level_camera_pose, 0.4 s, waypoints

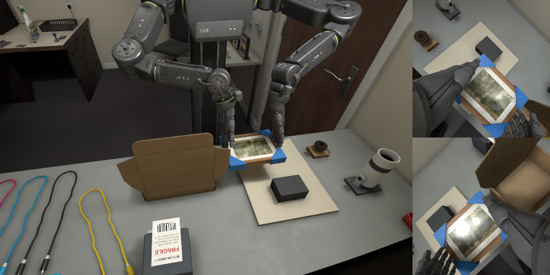R 131 472 516, 80 59 -2, -54 72 -43, 25, tips 47 87 62, 22 121 81, 4 130 85, -15 122 81, -33 103 71. L 193 470 527, -73 60 -33, -67 -72 19, 25, tips 47 -87 62, 22 -121 81, 3 -129 86, -15 -122 82, -33 -103 72. Base. Camera 650, 0 68 73, 100 0 0
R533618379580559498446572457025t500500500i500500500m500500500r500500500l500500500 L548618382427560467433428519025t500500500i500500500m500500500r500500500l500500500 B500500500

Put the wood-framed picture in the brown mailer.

R536618379582557499448574457010i500499500m503489511r501490510l501498502 L548618381425557467435426519011i500501500m500512511r502512512 B490481500
